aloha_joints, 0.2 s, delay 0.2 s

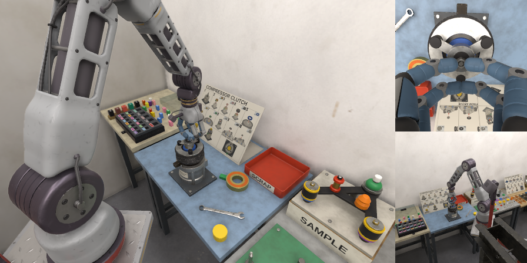R joints 27 27 119 1 35 -72, 667 -216 210, 0 1 -100, 72 70 1, 8, tips 19 -11 130, 18 12 130, -18 5 129, -18 -5 129. Torso joints 479. Base. Camera -16 -313 709, 82 9 -56, 7 -100 -6
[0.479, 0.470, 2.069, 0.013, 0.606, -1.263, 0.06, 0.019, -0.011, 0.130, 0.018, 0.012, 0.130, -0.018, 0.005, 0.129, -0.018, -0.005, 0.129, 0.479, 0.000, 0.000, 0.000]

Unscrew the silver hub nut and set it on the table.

[0.444, 0.468, 2.078, 0.006, 0.594, -2.193, 0.00, 0.019, -0.003, 0.125, 0.018, -0.001, 0.123, -0.018, -0.006, 0.122, -0.018, 0.005, 0.123, 0.478, 0.000, 0.000, 0.000]
